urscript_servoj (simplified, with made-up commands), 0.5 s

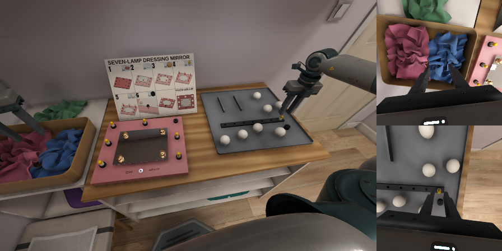R joints 69 87 -73 94 -92 86 -156, 467 -657 69, 0 0 -100, -29 -96 0, 29. L joints 82 57 -71 96 87 -103 44, 611 411 156, 0 0 -100, 12 -99 0, 60. Torso joints 650. Base. Head -19 49. Camera 128 -26 572, 62 -21 -76, -33 -95 0
right: servoj([1.2038, 1.5117, -1.2760, 1.6392, -1.5996, 1.4985, -2.7263])
right: rq_move(197)
left: servoj([1.4360, 1.0008, -1.2335, 1.6684, 1.5151, -1.7992, 0.7668])
left: rq_move(136)
set_torso([0.650])
set_base([0.000, 0.000, 0.0000])
set_head([-0.3312, 0.8564])

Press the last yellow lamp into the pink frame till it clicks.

right: servoj([1.1823, 1.5074, -1.2877, 1.6352, -1.6039, 1.4657, -2.7258])
